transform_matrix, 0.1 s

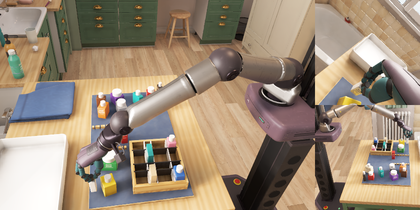R 790 175 112, 0 0 -100, 99 13 0, 7, tips 15 36 124, 24 57 126, 6 60 125, -10 40 61, -21 41 55. Base. Camera 707 745 872, -17 -76 -63, -98 17 6
matrix: -0.128 0.992 0.002 0.790 0.992 0.128 0.002 0.175 0.001 0.002 -1.000 0.112; gripper: 0.007; thumb: 0.015 0.036 0.124; index: 0.024 0.057 0.126; middle: 0.006 0.060 0.125; ring: -0.010 0.040 0.061; little: -0.021 0.041 0.055
base: 0.000 0.000 0.000

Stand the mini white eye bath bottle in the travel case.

matrix: -0.129 0.992 0.001 0.783 0.992 0.129 0.001 0.174 0.001 0.001 -1.000 0.166; gripper: 0.000; thumb: 0.016 0.048 0.120; index: 0.022 0.050 0.124; middle: 0.006 0.052 0.122; ring: -0.010 0.041 0.058; little: -0.021 0.041 0.053
